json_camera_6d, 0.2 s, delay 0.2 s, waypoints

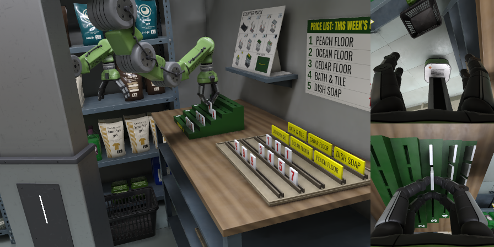R 112 -103 1463, 8 95 30, -96 16 -22, 1, tips 19 -8 147, 18 9 147, -18 5 146, -18 -6 146. L -378 -141 1631, 9 95 31, 98 -3 -20, 126, tips 18 74 147, 18 -74 147, -18 -74 147, -18 74 147. Base. Camera 503, -9 -95 -31
{"right": {"position": [0.112, -0.103, 1.463], "rotation": [0.256, 0.273, -0.927, -0.963, 0.156, -0.220], "gripper": 0.001, "thumb": [0.019, -0.008, 0.147], "index": [0.018, 0.009, 0.147], "middle": [-0.018, 0.005, 0.146], "ring": [-0.018, -0.006, 0.146]}, "left": {"position": [-0.378, -0.141, 1.631], "rotation": [0.185, -0.319, 0.929, 0.979, -0.026, -0.203], "gripper": 0.126, "thumb": [0.018, 0.074, 0.147], "index": [0.018, -0.074, 0.147], "middle": [-0.018, -0.074, 0.147], "ring": [-0.018, 0.074, 0.147]}, "base": [0.000, 0.000, 0.000]}

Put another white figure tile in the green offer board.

{"right": {"position": [0.112, -0.099, 1.464], "rotation": [0.256, 0.273, -0.927, -0.963, 0.157, -0.220], "gripper": 0.000, "thumb": [0.019, 0.003, 0.142], "index": [0.018, -0.007, 0.140], "middle": [-0.018, -0.008, 0.139], "ring": [-0.018, 0.007, 0.140]}, "left": {"position": [-0.378, -0.141, 1.631], "rotation": [0.184, -0.321, 0.929, 0.979, -0.027, -0.204], "gripper": 0.126, "thumb": [0.018, 0.074, 0.147], "index": [0.018, -0.074, 0.147], "middle": [-0.018, -0.074, 0.147], "ring": [-0.018, 0.074, 0.147]}, "base": [0.000, 0.000, 0.000]}
